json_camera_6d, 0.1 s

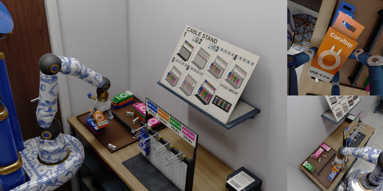R -228 123 1954, -10 72 69, 88 -25 39, 63, tips 0 -48 147, 30 19 146, -30 19 146. Base. Camera 1290, 0 -84 -54
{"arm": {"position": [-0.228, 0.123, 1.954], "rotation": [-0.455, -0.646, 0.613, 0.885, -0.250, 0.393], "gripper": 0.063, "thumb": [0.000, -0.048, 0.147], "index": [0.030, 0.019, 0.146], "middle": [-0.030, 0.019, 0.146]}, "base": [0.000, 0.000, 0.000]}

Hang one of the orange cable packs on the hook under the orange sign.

{"arm": {"position": [-0.201, 0.150, 1.908], "rotation": [-0.315, -0.776, 0.547, 0.941, -0.181, 0.285], "gripper": 0.049, "thumb": [0.000, -0.032, 0.144], "index": [0.031, 0.009, 0.144], "middle": [-0.030, 0.010, 0.144]}, "base": [0.000, 0.000, 0.000]}
